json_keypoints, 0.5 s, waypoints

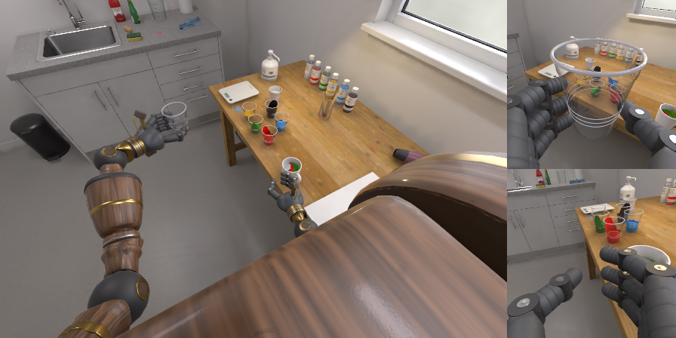R 495 -343 151, 96 -19 -20, -20 -98 -1, 20, tips 0 -19 145, 23 18 146, 0 18 146, -23 18 146. L 739 -73 349, 49 -85 -21, -87 -50 0, 52, tips 0 38 145, 23 -34 146, 0 -31 147, -23 -27 147. Camera 116 -35 851, 54 -28 -79, -47 -89 0
{"right": {"points": [379.3, -320.3, 175.5, 498.5, -323.8, 151.3, 490.7, -362.6, 151.0], "thumb": [0.0, -19.3, 144.7], "index": [23.0, 17.9, 146.3], "middle": [0.0, 18.0, 146.2], "ring": [-23.0, 17.9, 146.1]}, "left": {"points": [680.5, 28.5, 374.3, 708.0, -91.0, 349.2, 770.1, -55.3, 349.3], "thumb": [0.0, 38.5, 144.9], "index": [23.0, -34.1, 146.4], "middle": [0.0, -30.8, 146.8], "ring": [-23.0, -26.9, 146.6]}}

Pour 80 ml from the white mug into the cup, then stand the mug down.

{"right": {"points": [386.8, -322.2, 150.2, 495.4, -365.5, 116.5, 474.4, -399.6, 116.4], "thumb": [0.0, -19.4, 144.8], "index": [23.0, 18.2, 146.4], "middle": [0.0, 18.3, 146.3], "ring": [-23.0, 18.2, 146.2]}, "left": {"points": [680.8, 29.2, 373.9, 714.7, -86.8, 348.9, 764.1, -58.3, 348.9], "thumb": [0.0, 33.0, 144.1], "index": [23.0, -31.6, 146.3], "middle": [0.0, -27.1, 146.3], "ring": [-23.0, -25.0, 145.8]}}
